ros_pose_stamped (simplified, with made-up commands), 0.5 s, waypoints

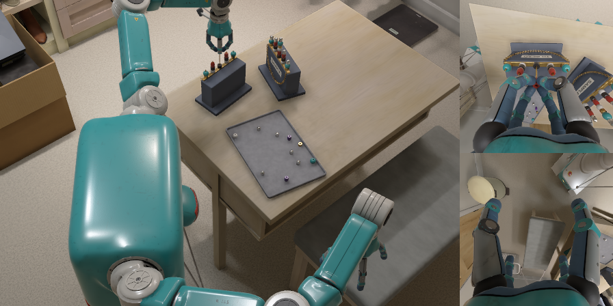R 528 -178 302, 0 0 -100, 0 100 0, 126, tips 0 -73 123, 72 0 123, 0 72 123, -72 0 123. L 271 676 212, 0 -1 -100, 5 100 -1, 7, tips 0 10 123, 10 0 123, 0 -11 123, -10 0 123. Base. Camera 173 -791 1514, 6 61 -79, 100 -8 1
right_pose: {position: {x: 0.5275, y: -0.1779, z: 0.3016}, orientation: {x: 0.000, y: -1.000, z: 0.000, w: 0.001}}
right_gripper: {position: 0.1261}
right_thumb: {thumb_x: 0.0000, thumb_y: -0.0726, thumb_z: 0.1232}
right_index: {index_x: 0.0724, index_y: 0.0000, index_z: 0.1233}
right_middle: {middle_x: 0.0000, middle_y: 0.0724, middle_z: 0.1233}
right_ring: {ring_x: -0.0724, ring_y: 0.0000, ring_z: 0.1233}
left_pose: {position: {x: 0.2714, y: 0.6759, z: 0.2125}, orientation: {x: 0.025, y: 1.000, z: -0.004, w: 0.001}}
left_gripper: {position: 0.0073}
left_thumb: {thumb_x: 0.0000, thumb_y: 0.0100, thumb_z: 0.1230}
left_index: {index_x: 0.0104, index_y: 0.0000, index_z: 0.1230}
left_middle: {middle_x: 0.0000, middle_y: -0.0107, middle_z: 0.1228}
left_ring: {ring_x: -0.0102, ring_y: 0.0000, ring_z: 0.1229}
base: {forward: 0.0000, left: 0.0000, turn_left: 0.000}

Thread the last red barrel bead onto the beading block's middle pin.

right_pose: {position: {x: 0.5279, y: -0.1782, z: 0.3016}, orientation: {x: 0.000, y: -1.000, z: 0.000, w: 0.001}}
right_thumb: {thumb_x: 0.0000, thumb_y: -0.0725, thumb_z: 0.1232}
right_middle: {middle_x: 0.0000, middle_y: 0.0723, middle_z: 0.1233}
right_ring: {ring_x: -0.0723, ring_y: 0.0000, ring_z: 0.1233}
left_pose: {position: {x: 0.2714, y: 0.6759, z: 0.1645}, orientation: {x: 0.025, y: 1.000, z: -0.004, w: 0.002}}
left_gripper: {position: 0.0000}
left_thumb: {thumb_x: 0.0000, thumb_y: 0.0012, thumb_z: 0.1182}
left_index: {index_x: -0.0026, index_y: 0.0000, index_z: 0.1155}
left_middle: {middle_x: 0.0000, middle_y: 0.0023, middle_z: 0.1152}
left_ring: {ring_x: 0.0028, ring_y: 0.0000, ring_z: 0.1153}
base: {forward: 0.0002, left: 0.0000, turn_left: 0.000}
